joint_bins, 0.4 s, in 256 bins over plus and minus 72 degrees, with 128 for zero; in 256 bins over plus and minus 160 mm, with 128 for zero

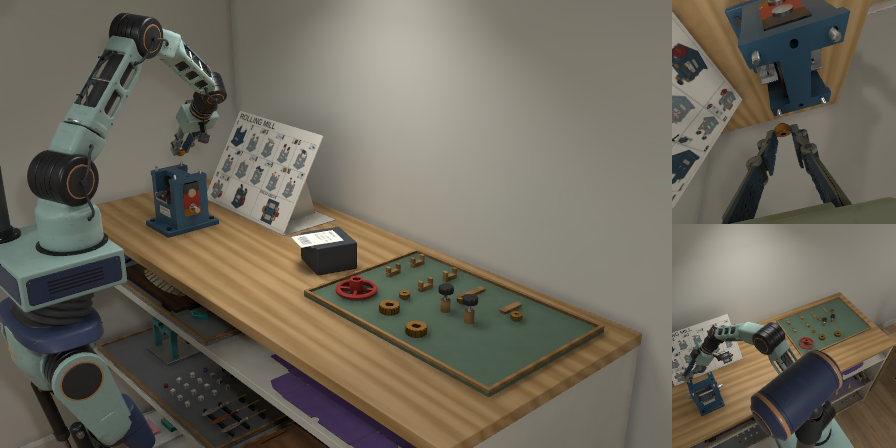R joints -19 39 8 87 52 47 80, 532 427 219, -1 70 -71, -100 -1 0, 25. Torso joints 419. Base. Camera -521 -1574 830, 59 72 -36, 77 -63 -1

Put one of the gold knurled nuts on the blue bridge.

130 130 130 130 131 124 123 27 128 128 128 128
